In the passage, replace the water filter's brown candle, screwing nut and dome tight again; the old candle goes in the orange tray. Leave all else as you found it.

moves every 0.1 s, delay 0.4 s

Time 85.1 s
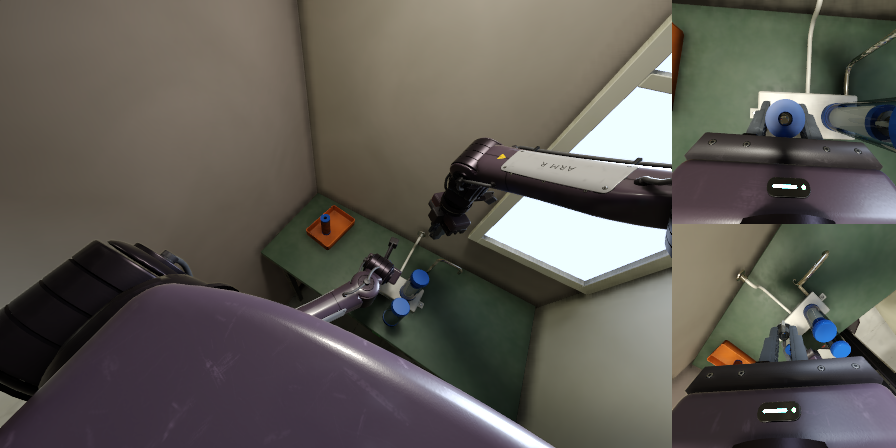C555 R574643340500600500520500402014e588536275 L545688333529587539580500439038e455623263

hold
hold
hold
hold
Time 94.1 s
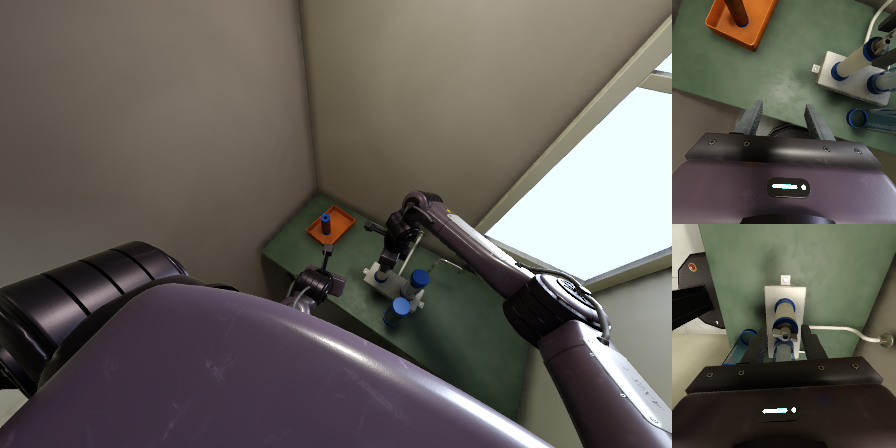C555 R543673331500600500538500592048e579586269 L497670319519587545592500461060e414611247

R501499498500445500500
R500499499500445500500
R500499499500446500500
R500499499500446500500
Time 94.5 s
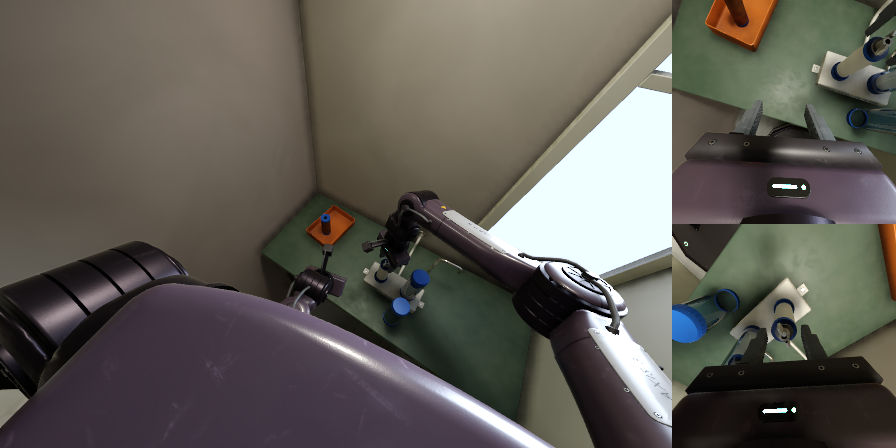C555 R543673331500600500457500590048e581581272 L497670319519587545592500461060e414611246

R500499499500445500500
R500499499500445500500
R500499498500446500500e496483507
R500499498500446500500
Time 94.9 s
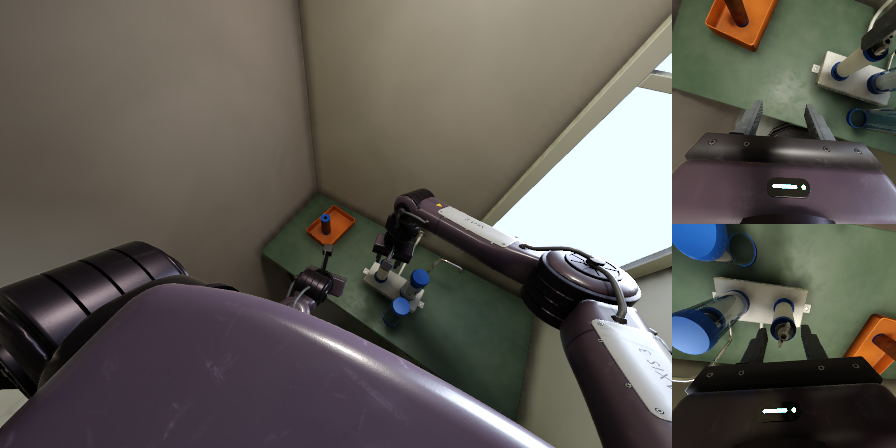C555 R543673331500600500404500529048e581575274 L497670319519587545592500461060e414611247

R501499499500445500500
R501499499500445501500
R501499499500446501500
R500499498500446500500
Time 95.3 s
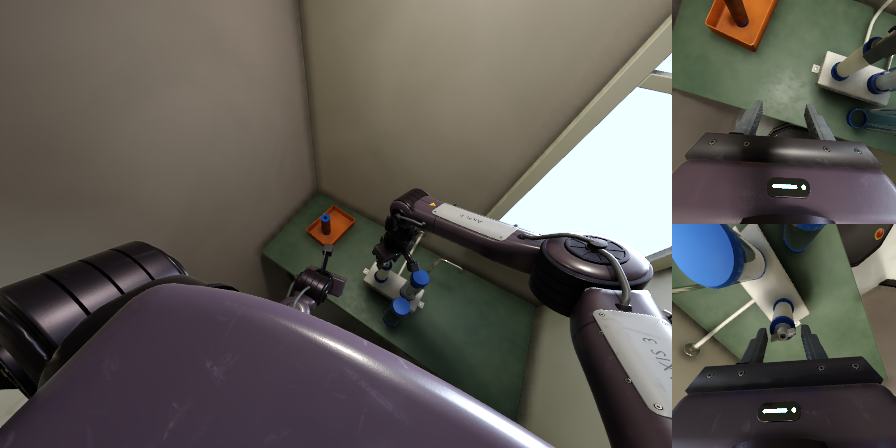C555 R543673331501600500415501448048e580569277 L497670319519587545592500461060e414611247

R500499498500445500500
R500499499500445500500
R500499499500446500500
R500499498500458500500
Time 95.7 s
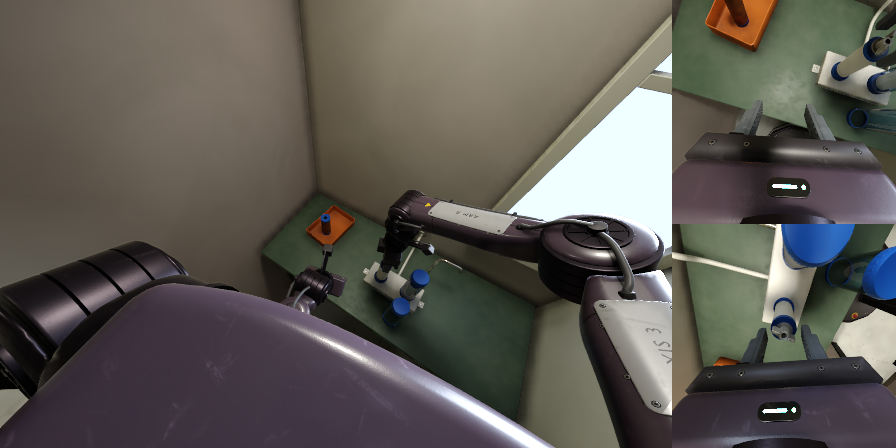C555 R543673331500600500481500402048e578561280 L497670319519587545592500461060e414611247

R501499498500480500500
hold
R501499499
R501499499500501500460
